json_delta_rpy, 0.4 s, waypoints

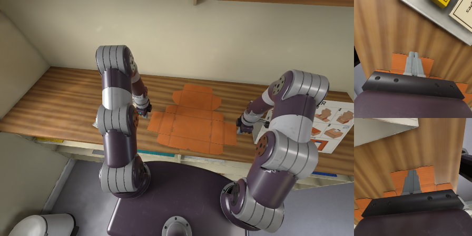R 441 -267 59, 0 -6 -100, -100 -1 0, 0. L 433 303 59, 0 7 -100, 100 1 0, 0. Base. Head 12 58. Camera 12 14 785, 52 11 -85, 21 -98 0

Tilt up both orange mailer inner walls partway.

{"right": {"position": {"x": 0.9, "y": -4.2, "z": -3.2}, "rotation": {"roll": -0.5, "pitch": -0.3, "yaw": 0.1}}, "left": {"position": {"x": 0.5, "y": 1.8, "z": -2.2}, "rotation": {"roll": 0.6, "pitch": -0.2, "yaw": 0.0}, "grip": 0.05}, "base": {"forward": 0.1, "left": 0.2, "turn_left": 0.0}}
